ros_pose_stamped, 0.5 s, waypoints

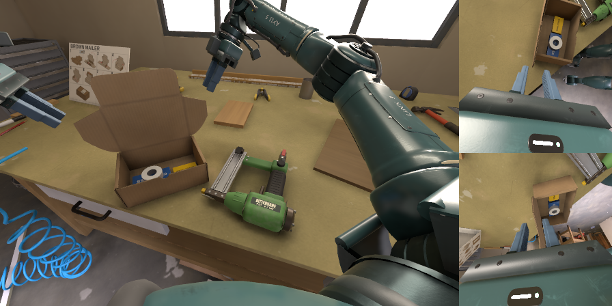R 604 -210 241, 3 51 -86, -100 4 -1, 30. L 616 173 218, -2 -55 -84, -100 4 -1, 30. Base. Head -26 40. Camera 106 -37 420, 69 -33 -64, -43 -90 0
right_pose: {position: {x: 0.6041, y: -0.2105, z: 0.2407}, orientation: {x: -0.670, y: 0.694, z: 0.180, w: 0.193}}
right_gripper: {position: 0.0298}
left_pose: {position: {x: 0.6161, y: 0.1726, z: 0.2178}, orientation: {x: 0.663, y: -0.693, z: 0.199, w: 0.204}}
left_gripper: {position: 0.0300}
base: {forward: 0.0000, left: 0.0000, turn_left: 0.000}
head: {pan: -0.449, tilt: 0.700}

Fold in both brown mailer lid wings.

right_pose: {position: {x: 0.6035, y: -0.1831, z: 0.1921}, orientation: {x: -0.670, y: 0.694, z: 0.179, w: 0.193}}
right_gripper: {position: 0.0000}
left_pose: {position: {x: 0.6167, y: 0.1410, z: 0.1725}, orientation: {x: 0.662, y: -0.692, z: 0.201, w: 0.205}}
left_gripper: {position: 0.0000}
base: {forward: 0.0000, left: -0.0002, turn_left: 0.000}
head: {pan: -0.448, tilt: 0.700}
